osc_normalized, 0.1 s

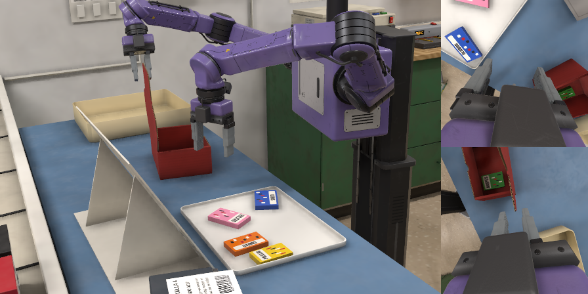R 603 -182 1110, 0 43 -90, 100 -2 -1, 29. L 483 244 1006, 1 -1 -100, 66 -76 1, 81. Base. Camera 749 1532 1481, -20 -92 -34, -97 23 -5

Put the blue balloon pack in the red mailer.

[0.000, 0.000, 0.000, 0.000, 0.000, 0.000, 0.38, -0.102, 0.093, -0.020, 0.000, -0.002, 0.150, -0.73, 0.000, 0.000, 0.000]
